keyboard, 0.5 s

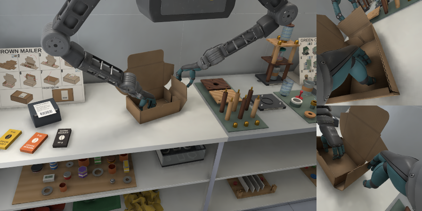R 166 639 1201, -20 98 -3, -83 -15 54, 43, tips 15 20 124, 20 76 125, 4 78 125, -12 80 122. L -22 745 1076, 1 100 -1, -72 1 -69, 51, tips 13 -12 124, 21 -77 125, 4 -78 125, -13 -80 122. Base. Camera 762, 3 55 84, 100 -5 0

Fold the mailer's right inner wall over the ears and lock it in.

R> a17 r10 s4 i5 q19 l4 z9 index 0 1 0 L> x15
